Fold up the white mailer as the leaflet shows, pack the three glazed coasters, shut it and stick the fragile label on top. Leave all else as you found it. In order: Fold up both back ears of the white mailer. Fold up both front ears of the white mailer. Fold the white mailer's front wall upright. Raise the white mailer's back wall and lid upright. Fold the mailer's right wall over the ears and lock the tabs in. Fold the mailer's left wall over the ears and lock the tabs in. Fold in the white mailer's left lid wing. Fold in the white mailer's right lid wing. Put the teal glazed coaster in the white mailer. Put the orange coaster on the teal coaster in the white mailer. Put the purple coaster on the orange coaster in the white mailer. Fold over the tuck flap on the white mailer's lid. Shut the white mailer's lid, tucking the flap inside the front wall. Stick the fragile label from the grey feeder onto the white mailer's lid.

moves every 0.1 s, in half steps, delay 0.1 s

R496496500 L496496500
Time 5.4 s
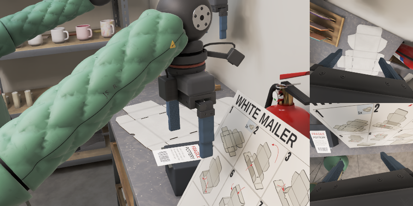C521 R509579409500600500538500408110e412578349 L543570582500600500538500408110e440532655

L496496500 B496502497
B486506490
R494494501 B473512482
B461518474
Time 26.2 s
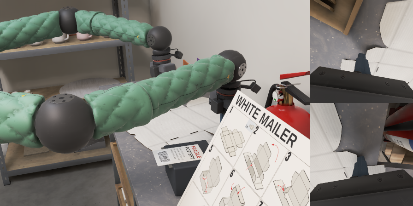C521 R541631519495599511547512412000e446574431 L501629596506599491547489412000e400563682

hold
hold
hold
hold
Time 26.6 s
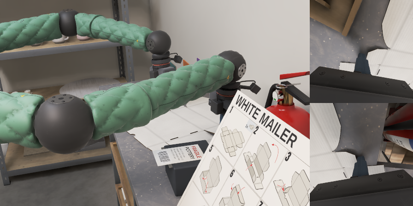C521 R541631519495599511547512412000e446575431 L500631596506599490547488412000e400564682

hold
R498494502 L498496502
hold
R496494499 L496496501
hold
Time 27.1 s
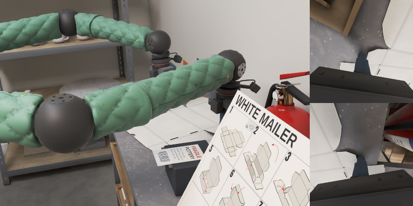C521 R541631519495599511547512412000e446575431 L500631596506599490547488412000e399564682

hold
R498496502
R499500504498498500500 L500502498502500500500
R498506510496498499500 L504506490506498503500
R496506510494500497500 L506504487500498500500
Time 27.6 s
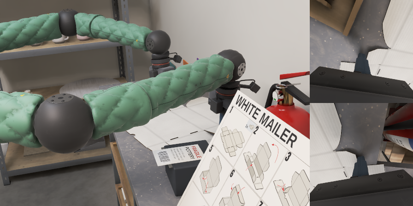C521 R541631519495599510547511413000e446575432 L500631595505599491547489412000e401564681

R497502506 L504496489483500493500
L504484487470500485500
L507470483467500482500
L510462475469500482500
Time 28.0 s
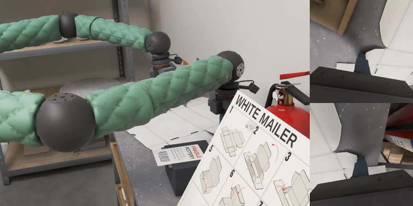C521 R542632519496600507547508412000e447574432 L502630593512597478546475415000e396569686

L513464470472500485500
L517472462482500489500
L521476459
L524480453
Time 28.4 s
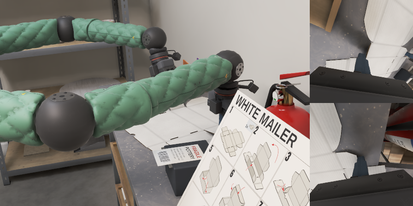C521 R541632520496600507547508412000e447575433 L505624586520591463543458420000e397571686

L526490446502500500500
L528504444504500503500e551500438
L525516448504500503500
L519526459504500501500
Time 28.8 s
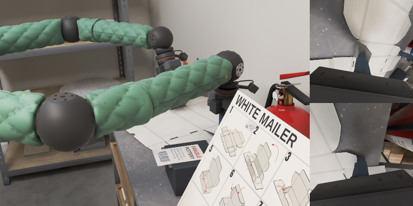C521 R541632520496600508547509412000e447575433 L511623576519591464544459420000e403570678

L513532474504500501500
L507530485
L501520494
R495494503508500503500 L498510500
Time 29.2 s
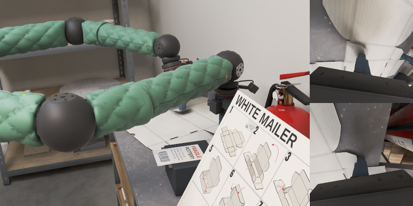C521 R541632520496600508547509412000e447574433 L515630570518592467544462419000e408572671

R495492507518500511500 L498508500
R492484511528498515500
R489472518532498516500
R485464526530500515500
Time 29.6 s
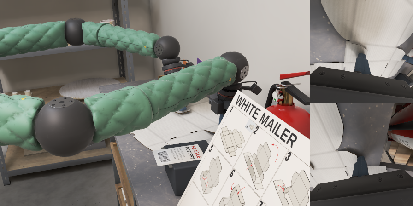C521 R541630521489597520546522414000e446577432 L515630570518592467544462419000e408572671

R482466531524500514500
R477472539516500511500e510508526
R474474542
R473478548
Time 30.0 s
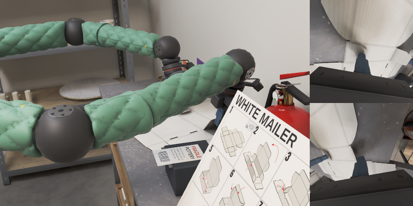C521 R538624527480591536543542420000e446580432 L515630570518593467544462419000e408572671

R470490554498500498500
R468506557
R468518553496500497500
R474528542496500497500
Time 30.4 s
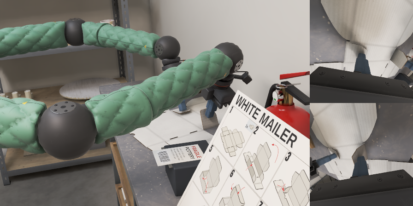C521 R531623539481591536543541420000e447581435 L515630570518592467544462419000e408573671

R483532528496500497500e507516528
R489530516496498499500e507510528
R494518509
R498496500496500497500 L495492503504500503500
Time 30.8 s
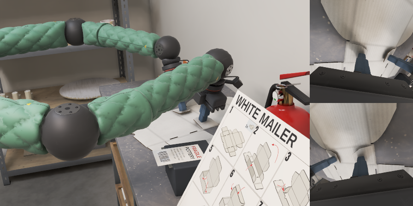C521 R528629544482593533544538419000e448582437 L515630570518592467544462419000e408572671

R504466490491500494500 L492466511509500506500
R512438476483500491500 L483438526517500509500
R517420462480500488500 L473422540522500512500
R508424444478500488500 L456424543520500512500
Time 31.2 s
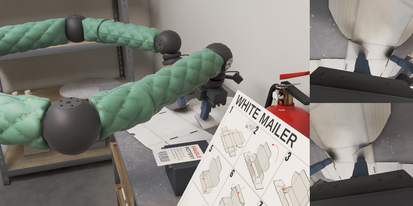C521 R530624542485595527546531416000e448577437 L513624572514595473545470416000e409567670

R490444429481500491500 L433442535517500509500
R473468420487500492500e482476450 L417466522515500507500e479472525
R457490420489500494500 L409490509513500506500e482478521
R447506422489500496500 L405508500511500508500
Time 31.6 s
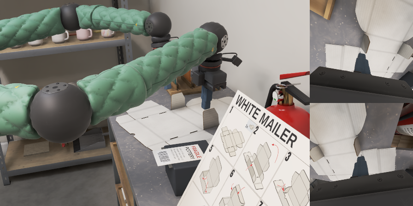C521 R527612525494599513547514413000e443566423 L498612579508599487547485413000e403554677

R441518429490500496500 L404518494509500508500
R441524431490500496500 L406524492507500505500
R439524431490500496500 L406524490507500505500
R439522433492500497500e464508441 L406522490509500506500e492504511
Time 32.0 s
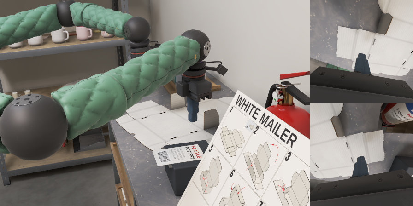C521 R517616511497600506548507412000e437568411 L480616578504600493548492412000e399554681

R437522430492500497500 L404524490509500506500e495504507
R452514447492500497500 L426518491505500505500e497508506
R476508476 L464508498e502508498
L491500503
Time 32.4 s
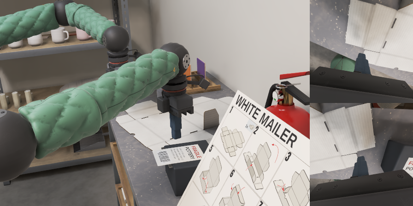C521 R504621496500600500548500412000e427568396 L461621576501600499548499412000e396553684

hold
hold
hold
hold
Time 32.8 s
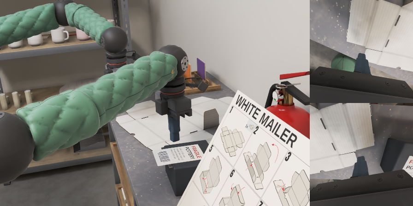C521 R504621496500600500548500412000e427568396 L461621576500600499548499412000e397553684

L496496499
R498496502
hold
hold
R495516503 L498518502
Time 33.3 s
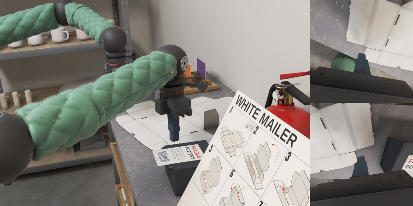C521 R504621496500600500548500412000e427568396 L461621576500600499548499412000e397553684

R495536507 L498540502502500500500
R494548509 L500550502
R494544509 L502544502
R494528509 L500528500
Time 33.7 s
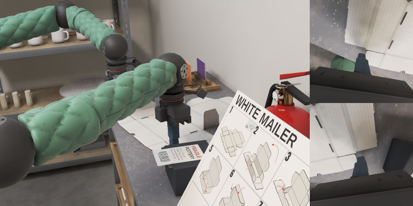C521 R504629498499600500548500412000e427573396 L461629576500600500548500412000e398558684

R494510509 L499512496500500498500
R492500509 L501500492
R492496509 L504496490
R494486509 L504486490
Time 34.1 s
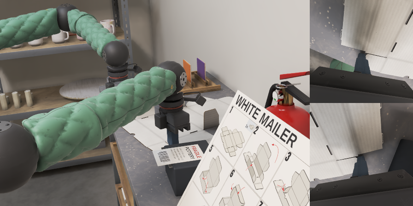C521 R503632499500600500548500412000e428573397 L462632575500600500548500412000e399559683

R494474511 L503474492
R489466514e510488512 L504466490
R487464518 L504464487e511490486
R486466520 L507468483e513488482
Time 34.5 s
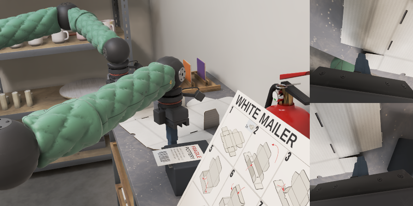C521 R502627500500600499548499412000e428570398 L463628574500600501548501412000e400556681

R489474518504500501500 L507474485
R500494498510500504500 L495494505490500496500
R512512480515500509500 L486512524485500491500
R510530479515500509500 L486530524483500491500
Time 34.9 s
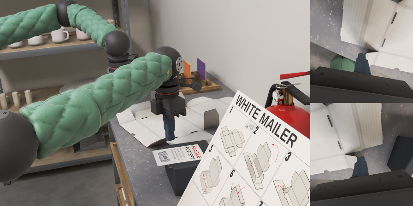C521 R502624500498600503548504412000e427571396 L463625573501600497548497412000e397556685

R501536494513500506500 L492536511487500494500
R498526500508500503500 L496526501493500495500
L498508500
hold
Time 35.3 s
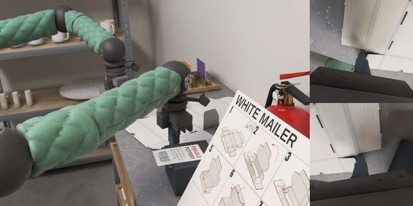C521 R503631498494599511547512413000e426575394 L462631575506599490548488413000e394561689

hold
hold
hold
R500498502 L500500502
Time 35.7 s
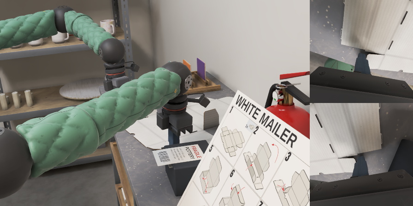C521 R503631498494599511547512413000e426575394 L462631575506599490548488413000e394561689

R499498504 L501500504
hold
hold
hold
R493500505498500500500 L499500494502502502500
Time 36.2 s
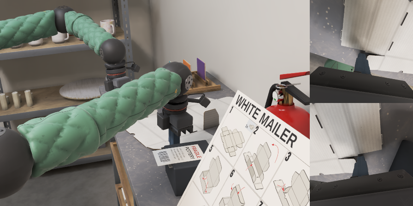C521 R503631499494599511547512413000e426575395 L462631576506599490548488413000e394562689

R490504510496500497500 L500502488
R492502509 L502498488490502496500
L503490492479500490500
R495496505 L506478489470500485500
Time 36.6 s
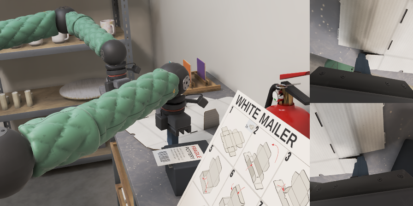C521 R503632500495599509547510413000e426575395 L463631574507599486546484413000e393564690

L507468481469500482500e475530526
L512464476472500485500e485524516
L516466468478500488500e497520504
L517476462487500494500e517510483
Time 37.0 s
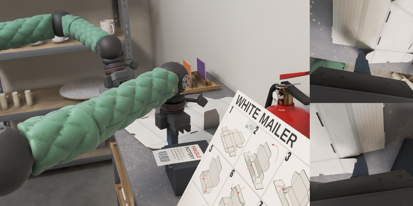C521 R502631500496599509547510412000e426574395 L465625570517593466543462418000e388567695

Re508510512 L522478455494500497500
L525484449500500500500e547498451
L528496446502500500500
L525516450504500501500
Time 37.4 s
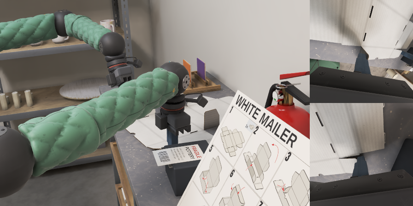C521 R502632500495599509547510413000e426575395 L470621561519591463543459420000e394565689

L524520455504500501500
L516530466504500503500
L508532479
L504526490502500500500
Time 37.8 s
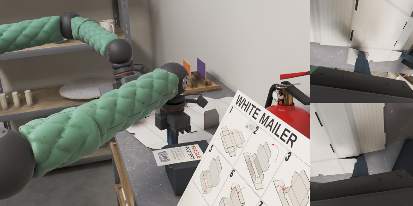C521 R502632500495599509547510413000e427575395 L475628550517593466544462418000e403569678

L500516498
R497492506509500506500
R494490509522500512500
R491480515530500515500e495516495
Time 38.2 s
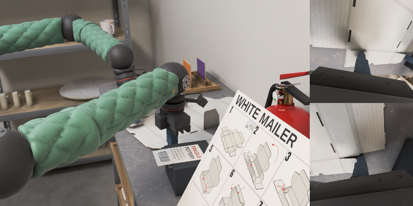C521 R502631500492599514547516413000e425577394 L476630550517593467543463418000e404569677

R486470520529500517500
R483462528526500515500
R480468533520500512500
R479472539513500506500
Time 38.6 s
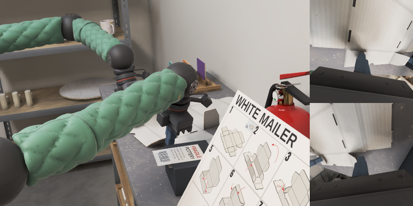C521 R500625505482592534544538419000e424578393 L476630550517593467543463418000e404569677

R476476545 L498506500
R471486552498500500500
R468498557496500497500e522498528
R468512555496500497500
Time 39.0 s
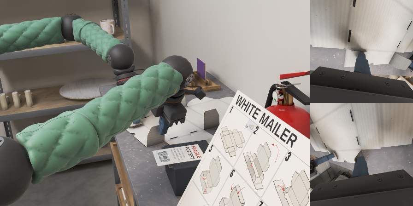C521 R494622515480591536543541420000e427578396 L476630550517593467543463418000e404569677

R474522546496500499500
R480530535496500499500
R486532522496500497500
R490526512
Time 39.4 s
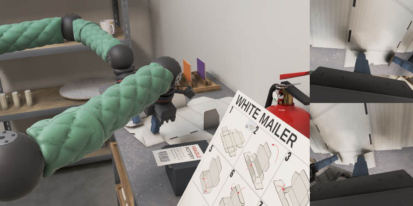C521 R490627523481592534543539419000e429579399 L476630550517593467543463418000e404569677

R490514508 L496506501
R473506516500504500500 L480504513500504500500
R451506526500508500500 L461504526500508500500
R440508532500510502500e502506502 L451504534498510500500
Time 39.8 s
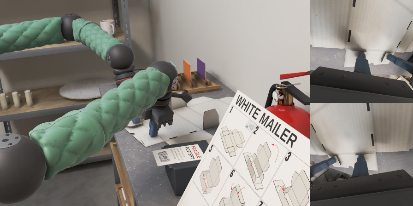C521 R486630526484593534542537417000e429581399 L473630551517593467542463417000e401569681

R440506532500510502500e503504505 L451504536498512500500
R442504533500510502500e503506505 L453506535500512500500
R442504531500510502500 L454506533502510502500
R440506530500512502500 L453506535502512502500
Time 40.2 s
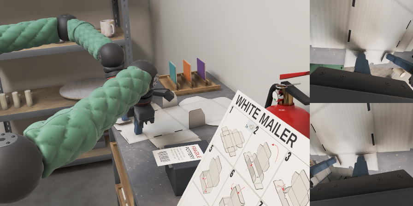C521 R475630532487593535535537414000e429580399 L464630558514592465534462414000e394570689

R440506532502510502500 L453504535500512500500
R440504532502510502500 L451504536500510500500e470506531
R444500529498510502500 L456500533502510502500e473502528
R466478510492506499500e510504514 L468478531508506503500e486482512
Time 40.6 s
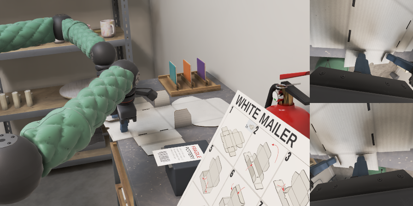C521 R463630538489593536527537411000e429580399 L454630565511592464527462412000e387570696

R492452488487502496500e510468512 L483452529515502505500
R506432466481500495500e508440510 L486432536521500506500e505474493
R509428457477500494500 L484428544523500508500e501448494
R505452470484500497500 L486454532515500505500e499450496
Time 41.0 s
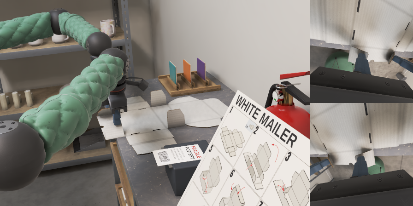C521 R462619534493597525527526407000e430570400 L450620572507597475527474407000e385560697

R500482490 L494480511
R500496498498500500500
L502498502502500502500
hold
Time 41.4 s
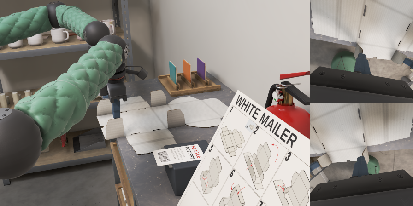C521 R462616532494598520527521406000e430569400 L449616575506598479527478406000e385557697

hold
hold
hold
R503472484489500496500 L493470517510500502500
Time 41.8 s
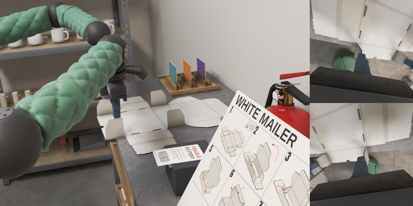C521 R462616532494598520527521406000e430569400 L450616575505598480527479406000e385557696

R507450471479500494500 L489448531519500505500
R504456478485500495500 L490456525515500505500
hold
L498498502502500500500
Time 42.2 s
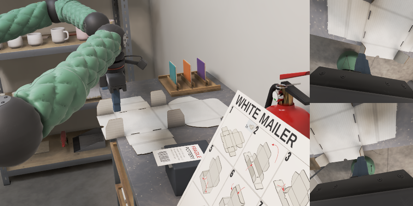C521 R463608527497599511527511404000e430564401 L448608580502599489528489405000e385551695

R500500500
L498498500
hold
hold
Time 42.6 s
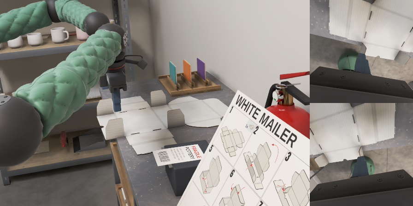C521 R464609527497599511527511404000e430564401 L448609580502599490528490404000e385551695

L496498499
hold
hold
R496498499
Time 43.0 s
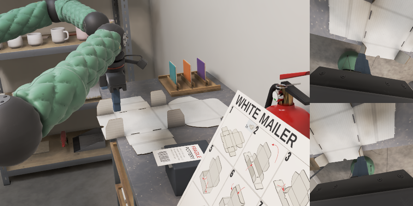C521 R464609527497599511527511404000e430564401 L448609579502599490528490404000e385551695

hold
R491498503499492496540 L509498497500492500540
R482500509496478487540e508492514 L528500491502476500540
R476502512495470483540 L541502485502466502540
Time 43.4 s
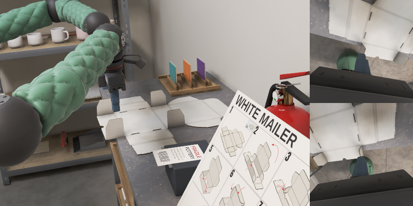C521 R462609528501600509535508407006e430563401 L451609578503600491535490407006e387550693

R476502510493468483540 L547500484502464502540e537494462
R476502512493468481538 L548502482504462503540
R473502514495468481500 L545502484504462503528
R471504513495468481500 L544504483502462500500
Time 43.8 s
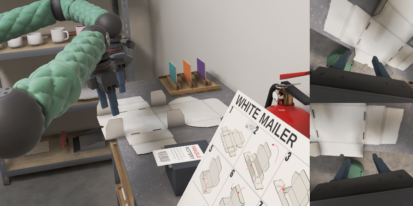C521 R457610530511599506555499416065e431561402 L461610575502600493558493418074e393548688

R473502514495468481500 L543502485502462500500
R473500514493468481500 L541508487502462502500
R473500514493468483500 L534516490502464502500
R475502514495468483500 L527524495504464501500
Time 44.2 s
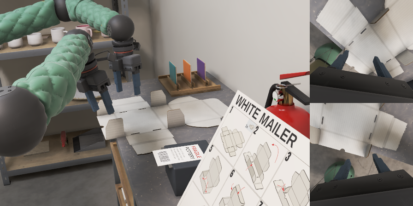C521 R452611532524597506572487432065e432561404 L470612572502600495578496438074e399548680

R477504514495468481500 L520532499504462501500e521510475
R480504513493468481500 L514540502502462500500e518512479
R482506513493468481500 L510544504502462502500e515522486
R485508514495466481500 L508548503502462502500
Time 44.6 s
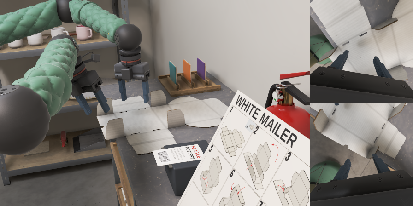C521 R447613535537593510584471455065e433560405 L475621571501600499594498466074e403550676

R487510514495466481500e501506504 L508548503502462502500
R492510513495468481500e500504500 L506538503502472500500
R496512513495468481500 L501526504
R500516512493468483500 L498516502500498500500
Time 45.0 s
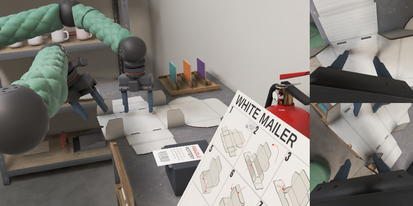C521 R446616538546587517588458478065e433561405 L476631572500600500599500485074e405554674

R506518513493468481500 L498510502
R510520514495468481500 L498508502
R510522512495468481500
R512522512495468481500
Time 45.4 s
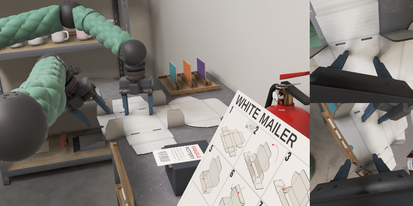C521 R448621541553581525584445501065e432564403 L476632572500600500599500485074e405555674

R514524515495468481500e495514493
R518528515495472485500
R525534519496480489500
R533540522499490494500
